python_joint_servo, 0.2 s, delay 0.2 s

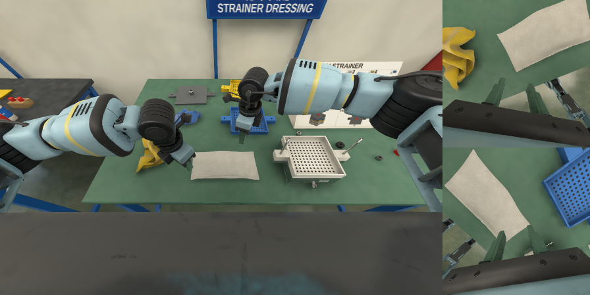R joints 109 22 -100 88 -89 81 -1, 513 -88 139, -1 0 -100, 92 -40 -1, 45. L joints 94 39 -84 122 75 -90 46, 395 126 140, 7 -5 -100, -60 -80 0, 45. Torso joints 464. Base. Head 0 54. Camera 149 0 572, 58 0 -81, 0 -100 0
right.servo_j([1.906, 0.389, -1.740, 1.534, -1.556, 1.408, -0.014])
right.gripper.move(0.045)
left.servo_j([1.639, 0.675, -1.460, 2.137, 1.302, -1.576, 0.795])
left.gripper.move(0.045)
torso.move(0.464)
base.move(0.000, 0.000, 0.000)
head.move(-0.001, 0.951)

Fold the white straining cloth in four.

right.servo_j([1.873, 0.310, -1.742, 1.405, -1.553, 1.407, 0.216])
left.servo_j([1.602, 0.576, -1.476, 2.111, 1.226, -1.583, 1.044])
head.move(-0.003, 0.950)
